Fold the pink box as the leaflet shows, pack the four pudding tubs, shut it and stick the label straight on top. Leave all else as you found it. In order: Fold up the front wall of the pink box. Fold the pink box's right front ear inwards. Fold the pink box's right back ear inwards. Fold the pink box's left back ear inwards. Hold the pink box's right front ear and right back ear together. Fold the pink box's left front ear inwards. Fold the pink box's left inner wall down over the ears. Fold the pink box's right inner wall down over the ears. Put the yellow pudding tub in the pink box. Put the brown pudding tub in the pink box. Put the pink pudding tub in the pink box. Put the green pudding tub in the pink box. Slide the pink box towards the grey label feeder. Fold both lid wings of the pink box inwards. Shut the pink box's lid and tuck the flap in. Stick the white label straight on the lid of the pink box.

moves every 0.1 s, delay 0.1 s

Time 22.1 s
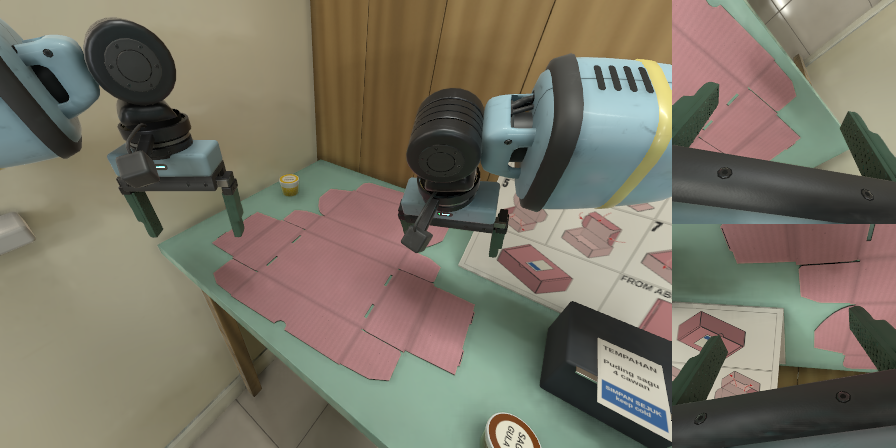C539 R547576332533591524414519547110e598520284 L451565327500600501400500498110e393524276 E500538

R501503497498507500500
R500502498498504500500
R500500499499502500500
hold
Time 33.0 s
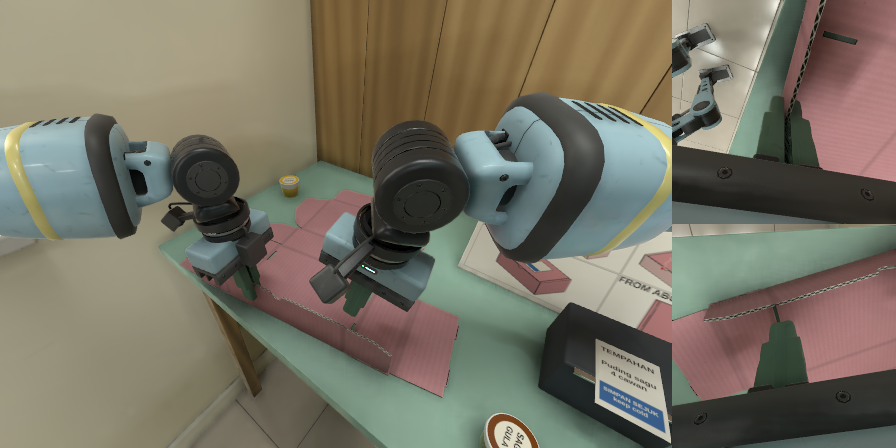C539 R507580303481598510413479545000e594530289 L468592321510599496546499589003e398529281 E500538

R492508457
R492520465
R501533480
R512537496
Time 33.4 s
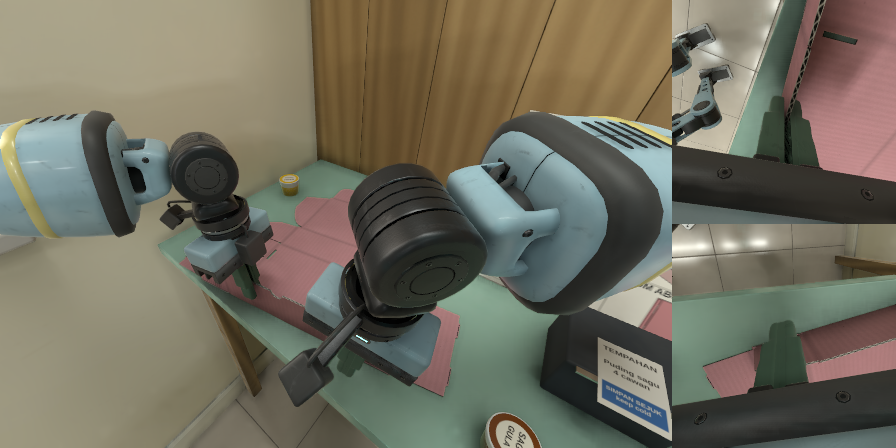C539 R505585286484598508412482545000e590527289 L468592320510599496546499589003e398529281 E500538

R526527511e525514493
R535513523
R528504535
R514501544500500499500
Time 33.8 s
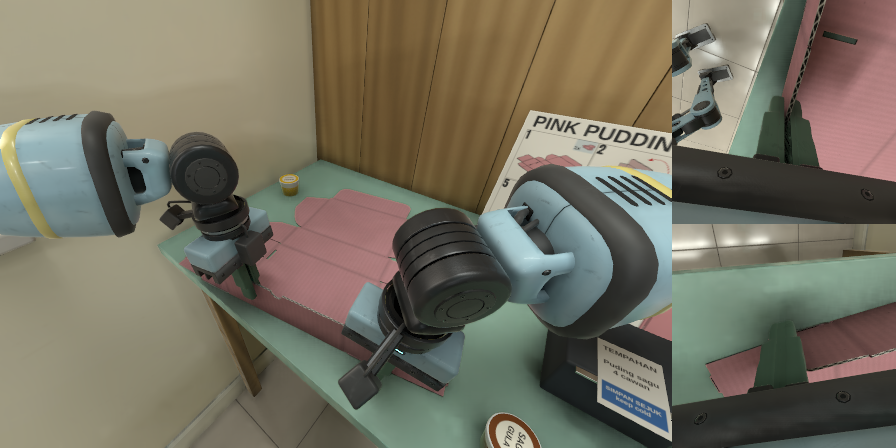C539 R516595292484598508413482545000e599533287 L468592320510599496546499589003e398529281 E500538

R495500546
R478500540
R465500527e463499515
R460500512e462496513
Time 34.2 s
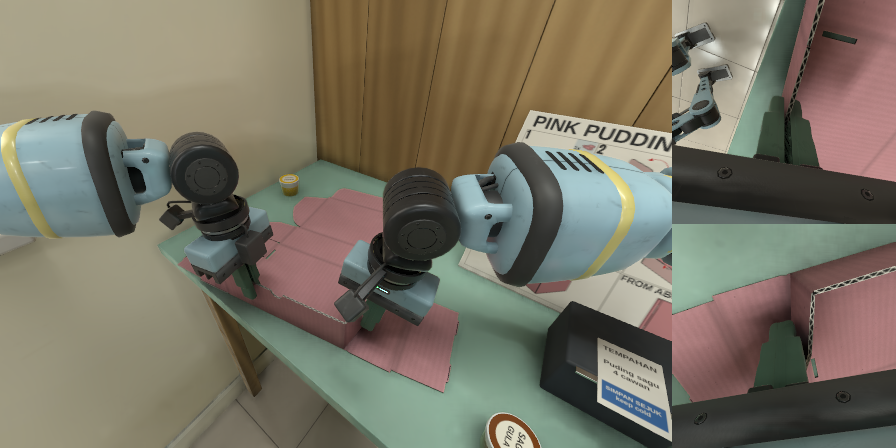C539 R511594310485599507412483545000e597536288 L468592320510599496545499589003e398529281 E500538

R466500498
R475500490
R487500491
hold
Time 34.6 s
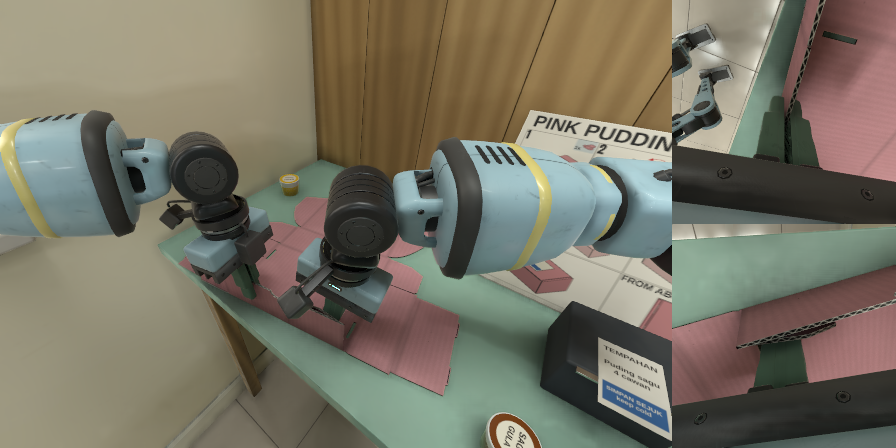C539 R498594309485599508412483545000e583535293 L468592320510599496546500589003e398529281 E500538

hold
hold
R511494509 L500499500499499499500
R522486518500500500540 L499497500498499498500
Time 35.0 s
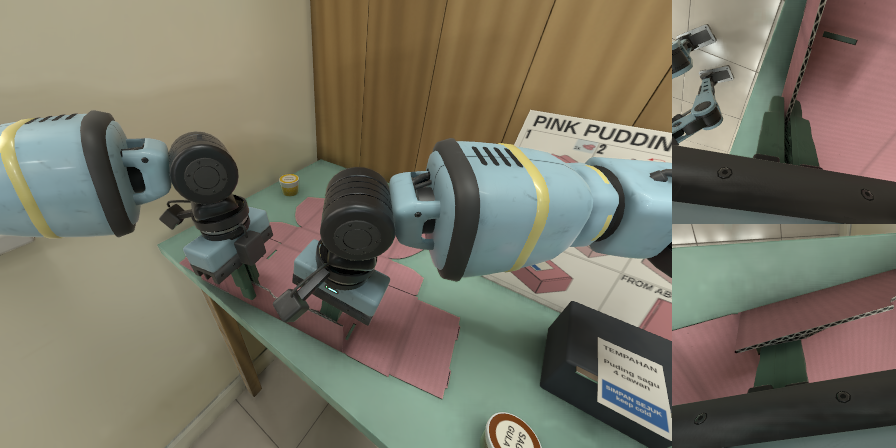C539 R498594308485599508412483545000e583535293 L468592320510599495546500589003e398529281 E500538

R530478522501500501540 L499496500498500497500
R533475521503500502540 L499496500498500497500
R535479524506501505540e537494485 L499497500498500497500
R537487527509502507540e541500482 L499497501498500497500
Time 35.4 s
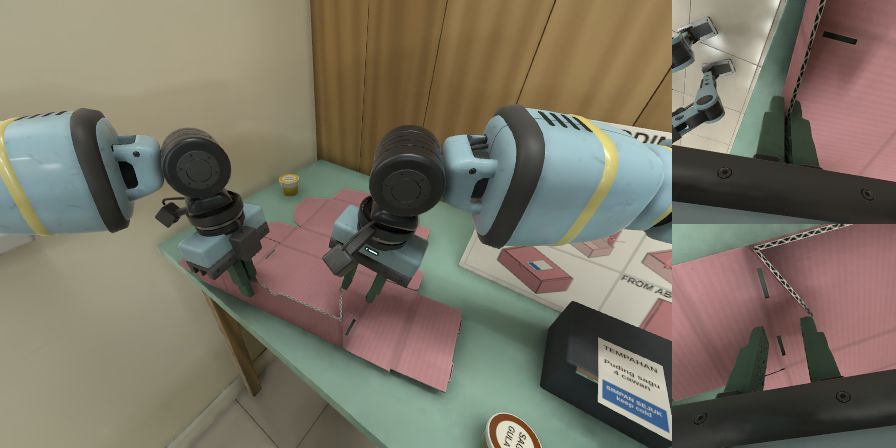C539 R511585318482598511413479545038e593533289 L467590320513599493546500589003e397529280 E500538

R538491531511502508540e539504481 L500497501498500496500
R537493531511502509531 L499498500498500497500
R536494531511502509500 L499497500498500497500
R533500528510502508500 L499498501498500497500
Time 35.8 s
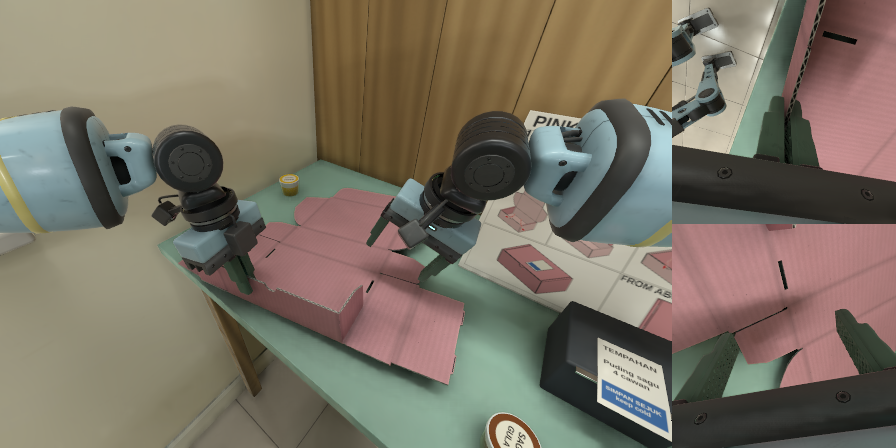C539 R527581331470592526418461543090e609534282 L467589320517598491546500589003e395530279 E500538

R517515520506501505500
R500530511 L500500500
R490532507e491512508
R488524506e490507508
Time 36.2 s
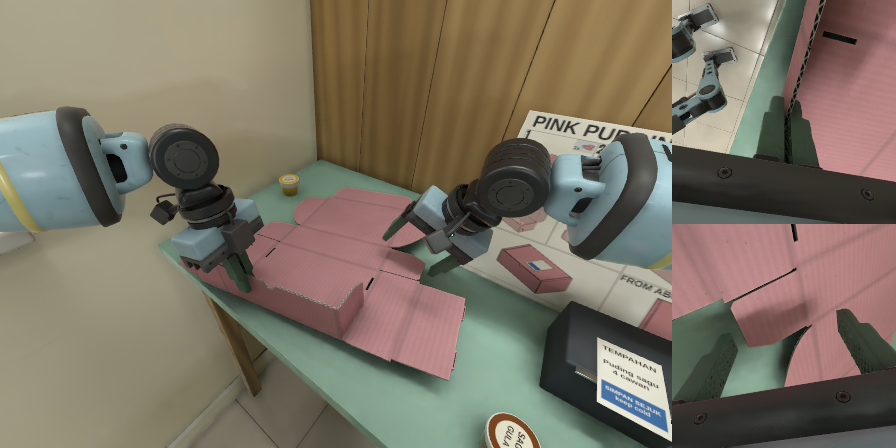C539 R532589339465588533421453540090e616541278 L466589321519598490546500589003e395531279 E500538

R489509505
R491496504
R492486503499500497500
R495482503498500495495
